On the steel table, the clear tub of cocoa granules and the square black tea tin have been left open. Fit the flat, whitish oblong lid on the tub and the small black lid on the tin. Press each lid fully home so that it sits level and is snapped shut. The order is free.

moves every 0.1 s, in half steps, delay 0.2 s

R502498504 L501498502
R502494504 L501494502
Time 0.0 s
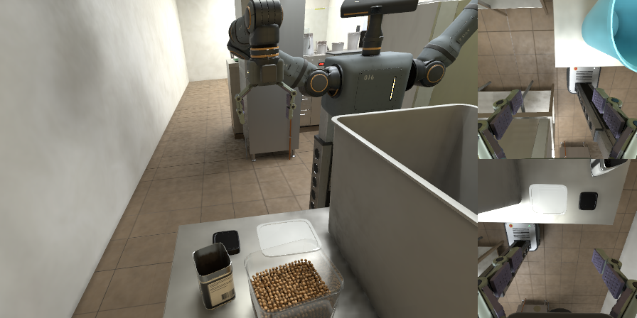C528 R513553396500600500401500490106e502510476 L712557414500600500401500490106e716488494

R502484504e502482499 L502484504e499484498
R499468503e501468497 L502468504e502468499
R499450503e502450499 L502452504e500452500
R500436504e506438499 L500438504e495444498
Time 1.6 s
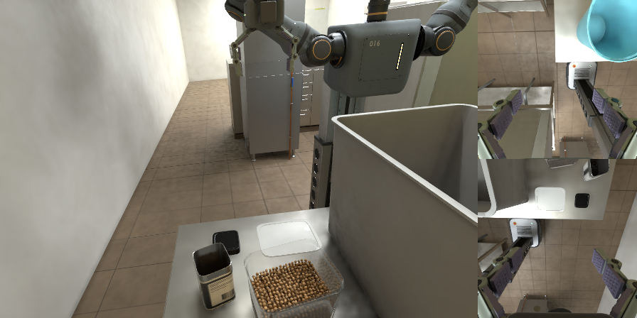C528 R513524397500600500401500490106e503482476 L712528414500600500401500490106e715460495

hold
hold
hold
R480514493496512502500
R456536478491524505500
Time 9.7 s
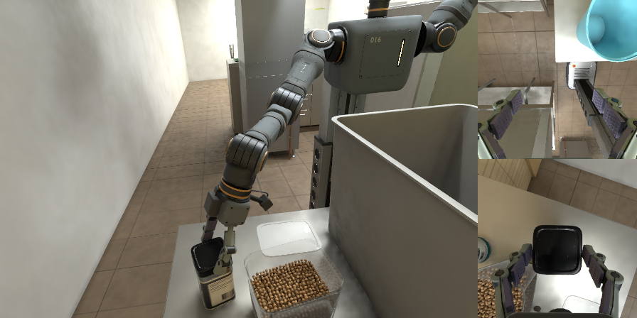C528 R478606341463591484460500592081e529553427 L712527414500600500400500490106e716458495

hold
hold
hold
hold
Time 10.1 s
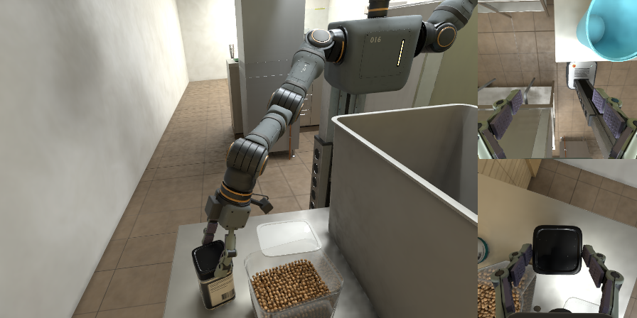C528 R478608341463591484460500592081e530553426 L712527414500600500400500490106e716458495

hold
hold
hold
R503496505
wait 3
R500504504
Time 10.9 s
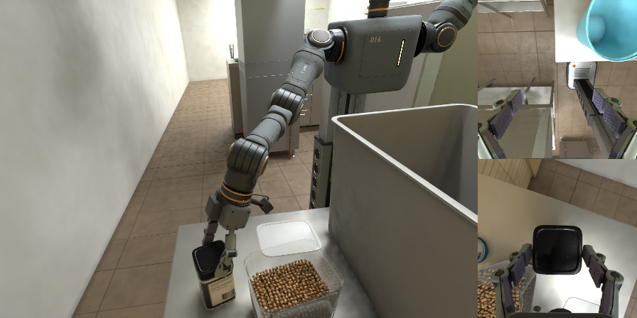C528 R478608341463591484460500592081e530554427 L712527414500600500400500490106e716458495

R500510504
R502516504
R502518504
R502518504
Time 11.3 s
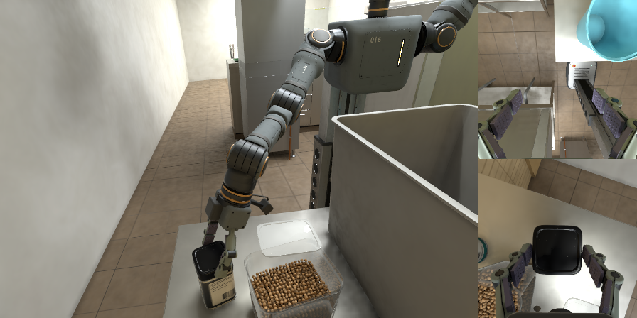C528 R478609341463591484460500592081e530554427 L712527414500600500400500490106e716458495

hold
hold
hold
hold
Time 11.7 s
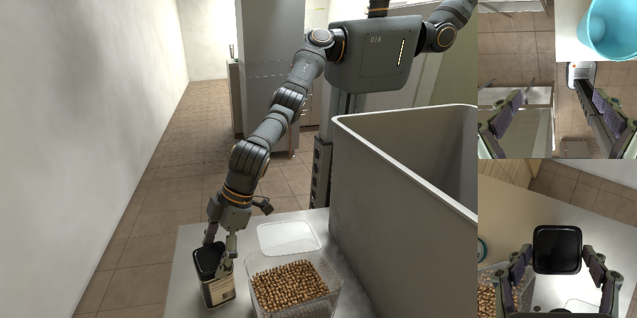C528 R478609341462591483460500592081e530553426 L712527414500600500400500490106e716458494

R500504504501500497516
R500490504
R500474504
R497448504499498503460
R498424508501488511460
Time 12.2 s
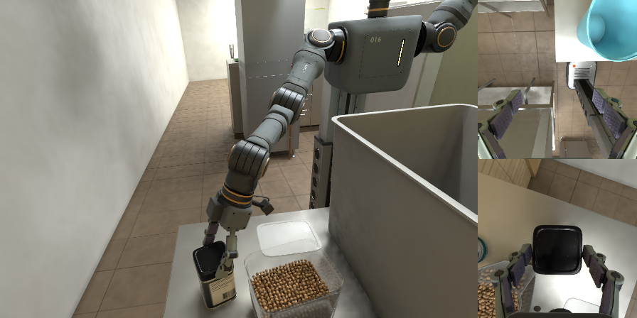C528 R479609341463591484460499592084e530553426 L712527414500600500401500490106e716458494

R495410512504474520460
R493422516509460529460
R494446517513450536460
R499468519515444540460
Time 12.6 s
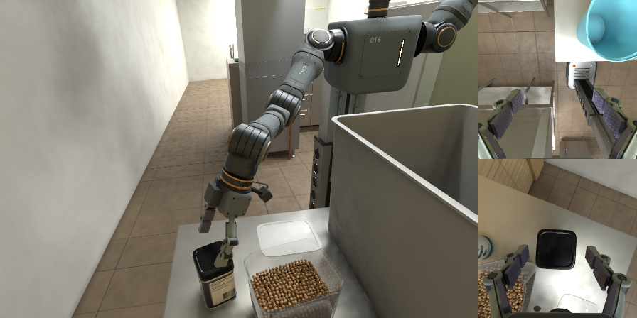C528 R478598342459589482454497589084e528555429 L712527414500600500400500490106e716458495

R504478520516440541460
R514486522519440542460
R523492526519440542473
R532500530519440540500
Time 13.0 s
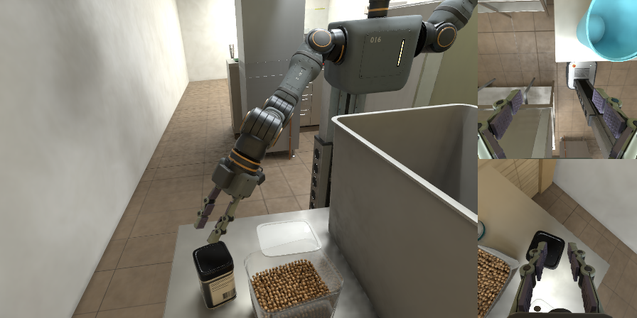C528 R477591345447580474431477569027e524562438 L712527413500600500401500490106e716458494

R539510533518440538500
R547522536520438537500
R554534541520438537500
R562544546520438537500
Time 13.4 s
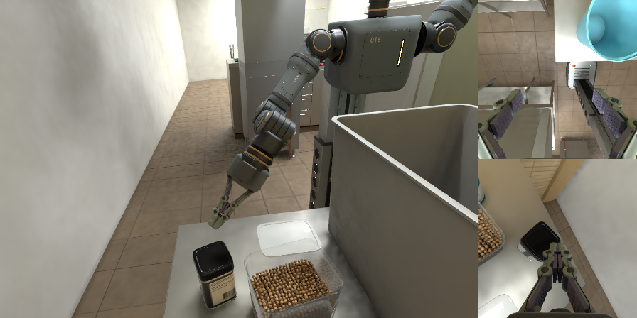C528 R483590349440570462420452537000e519568451 L712527414500600500400500490106e716458494

R569554551519438535500
R576564556518438533500
R584574561518436533500
R589582567518436533500
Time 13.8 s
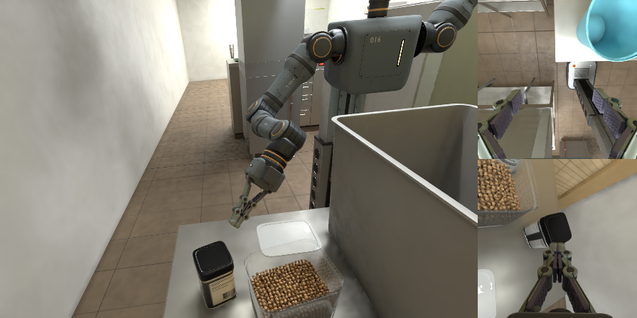C528 R493598356442562447427432500000e514571466 L712527414500600500401500490106e716458494

R597588572517436532500
R599590576516436530500
R598588579514440529500
R583574568511450524500
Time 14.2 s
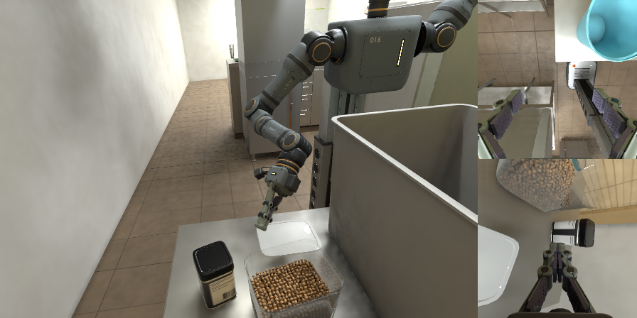C528 R509611367453558434449421467000e514573483 L712527414500600500401500490106e716458494

R566556553507462517500
R538532532505476509500
R518514515
hold
